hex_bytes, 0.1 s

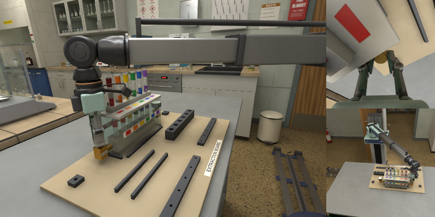R -187 230 435, 0 100 0, 50 0 -87, 30. Base. Camera 1193, -1 32 95, 100 3 0

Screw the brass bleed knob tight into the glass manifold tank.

800800800800800800912800800800
